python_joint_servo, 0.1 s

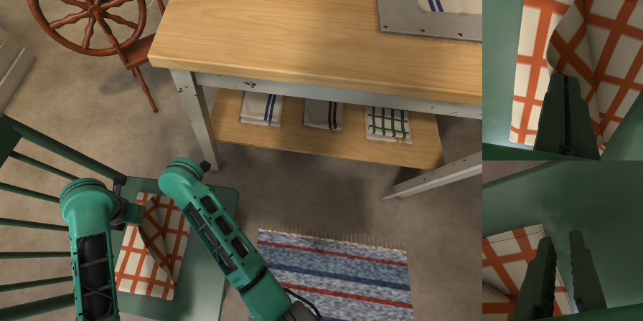R joints -47 12 31 50 38 -115 -96, 375 160 499, 0 -1 -100, 1 -100 1, 16. L joints 17 -29 20 116 52 -137 -146, 292 326 535, 0 0 -100, 0 -100 0, 2. Torso joints 27. Base. Camera 255 8 1224, 36 5 -93, 15 -99 0
right.servo_j([-0.814, 0.203, 0.544, 0.878, 0.660, -2.003, -1.670])
right.gripper.move(0.016)
left.servo_j([0.299, -0.500, 0.346, 2.023, 0.900, -2.383, -2.540])
left.gripper.move(0.002)
torso.move(0.027)
base.move(0.000, 0.000, 0.000)

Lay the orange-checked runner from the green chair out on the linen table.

right.servo_j([-0.851, 0.294, 0.488, 0.801, 0.626, -1.934, -1.668])
left.servo_j([0.368, -0.514, 0.357, 2.042, 0.919, -2.416, -2.587])
left.gripper.move(0.000)
